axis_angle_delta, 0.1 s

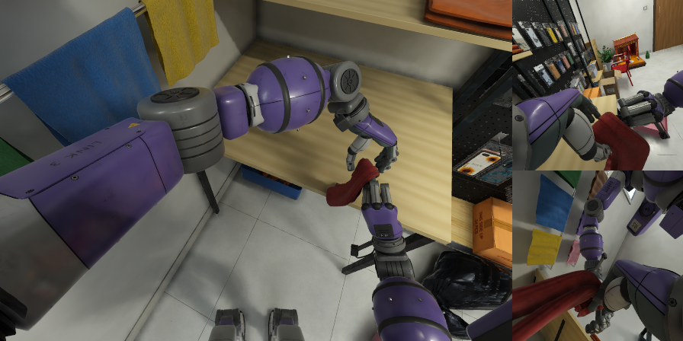R 356 -261 957, 98 -5 18, -13 54 83, 0, tips 8 56 118, 21 29 115, 6 47 62, -10 43 56. L 382 -261 961, -26 -6 -96, 4 100 -7, 52, tips 14 -14 124, 21 -80 125, 4 -80 125, -12 -81 121. Base. Head 0 58. Camera 95 0 1402, 53 0 -85, 0 -100 0

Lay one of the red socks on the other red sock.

right thumb: 1.0 1.6 -0.8; index: 0.2 -0.8 -0.6; middle: 0.0 -0.2 0.1; ring: 0.0 -0.1 0.0
left position: -0.1 -0.1 -0.2; gripper: 4.2; thumb: 0.1 -0.5 0.0; index: 0.0 0.5 0.0; middle: 0.0 0.5 0.0; ring: 0.0 0.5 0.0
base: 0.0 0.0 0.0
